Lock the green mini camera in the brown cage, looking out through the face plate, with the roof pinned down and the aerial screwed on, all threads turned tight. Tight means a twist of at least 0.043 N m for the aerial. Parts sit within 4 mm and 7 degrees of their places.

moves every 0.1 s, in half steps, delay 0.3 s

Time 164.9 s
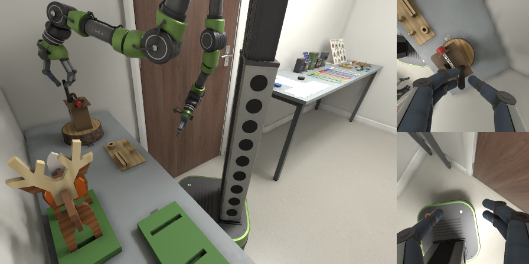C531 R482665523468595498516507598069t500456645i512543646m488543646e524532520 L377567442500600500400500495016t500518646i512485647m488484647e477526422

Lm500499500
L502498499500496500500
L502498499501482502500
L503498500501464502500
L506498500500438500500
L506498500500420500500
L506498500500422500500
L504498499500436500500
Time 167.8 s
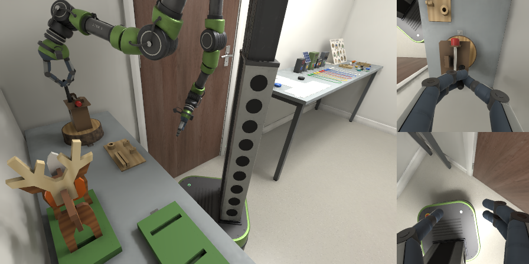C531 R482665523468595498516507598069t500456645i512543646m488543646e524532520 L378567442500600500418500442000t500507644i512500643m488487647e474524426

L500498500498540501500
L502498499501536502500
L502498499501524502500
hold
L502498499
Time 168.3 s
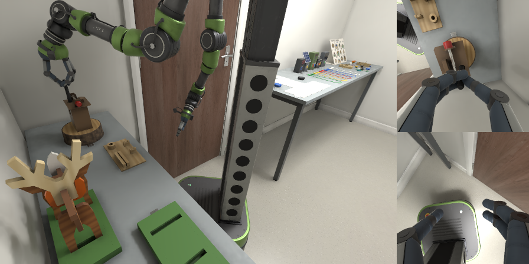C531 R482665523468595498516507598069t500456645i512543646m488543646e524532520 L377567442500600499405500467000t500507644i512500643m488487647e476525424

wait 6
L502498496t500493497i500503499m500509497
Lt500501500i500501500m500501500
Lt500501500i500499500m500499500
Lt500502500i500497500m500498500
Lt500503500i500496500m500496500
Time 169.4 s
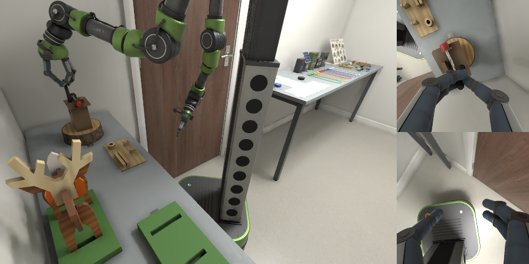C531 R482665523468595498516507598069t500456645i512543646m488543646e524532520 L377567442500600500403500477000t500507644i512500643m488487647e477526423

Lt500509500i500488501m500492499
Lt500510500i500486502m500492499
Li500487503m500496500
Lt500504500i500492502m500501500
Li500495501
